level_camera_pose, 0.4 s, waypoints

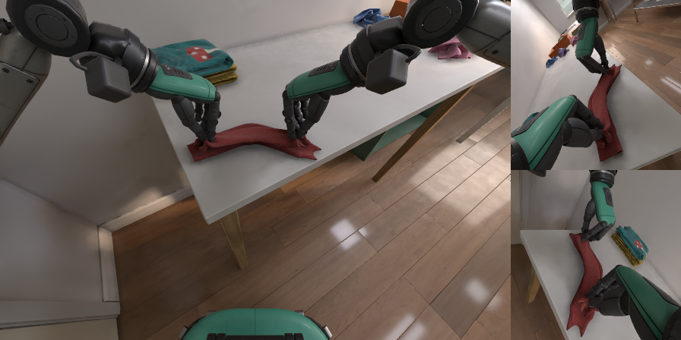R 84 246 276, 1 100 -1, -86 1 51, 0, tips 16 42 125, 23 54 127, 3 49 126, -12 47 121, -28 49 109. L -94 245 267, 2 100 0, -84 2 -55, 0, tips 13 -41 125, 21 -51 126, 2 -49 125, -12 -47 121, -28 -49 109. Base. Head 0 32. Camera 1086, 0 80 59, 100 0 0
R521562319501600499414501551000t500500500i500500500m500500500r500500500l500500500 L477561317502600500416502445000t500500500i500500500m500500500r500500500l500500500 B500500500 E500500

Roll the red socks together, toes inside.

R521564319t504538480i495478490m502490494 L477564316t506462480i498522490m503510495l500499500
